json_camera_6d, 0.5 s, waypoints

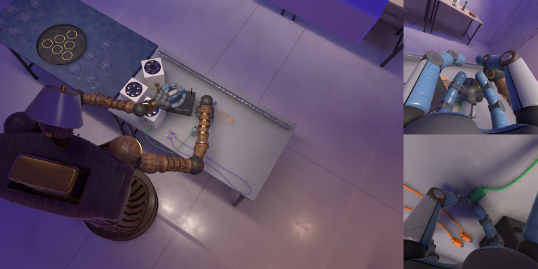R 16 -107 2258, -5 35 93, -84 -52 15, 24, tips 0 -21 179, 146 0 157, 0 22 179, -146 0 157. L -126 -263 1958, 82 -43 37, 31 -22 -93, 34, tips 0 27 179, 27 0 179, 0 -27 179, -27 0 179. Base. Camera 2877, 5 -35 -93
{"right": {"position": [0.016, -0.107, 2.258], "rotation": [-0.540, 0.777, -0.322, -0.840, -0.521, 0.152], "gripper": 0.024, "thumb": [0.000, -0.021, 0.179], "index": [0.146, 0.000, 0.157], "middle": [0.000, 0.022, 0.179], "ring": [-0.146, 0.000, 0.157]}, "left": {"position": [-0.126, -0.263, 1.958], "rotation": [-0.479, -0.877, 0.052, 0.305, -0.221, -0.926], "gripper": 0.034, "thumb": [0.000, 0.027, 0.179], "index": [0.027, 0.000, 0.179], "middle": [0.000, -0.027, 0.179], "ring": [-0.027, 0.000, 0.179]}, "base": [0.000, 0.000, 0.000]}

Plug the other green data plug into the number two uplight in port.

{"right": {"position": [0.015, -0.104, 2.266], "rotation": [-0.539, 0.778, -0.323, -0.841, -0.520, 0.151], "gripper": 0.015, "thumb": [0.000, -0.016, 0.179], "index": [0.146, 0.000, 0.157], "middle": [0.000, 0.017, 0.179], "ring": [-0.146, 0.000, 0.158]}, "left": {"position": [-0.126, -0.263, 1.958], "rotation": [-0.479, -0.876, 0.054, 0.304, -0.224, -0.926], "gripper": 0.034, "thumb": [0.000, 0.027, 0.179], "index": [0.027, 0.000, 0.179], "middle": [0.000, -0.027, 0.179], "ring": [-0.027, 0.000, 0.179]}, "base": [0.000, 0.000, 0.000]}
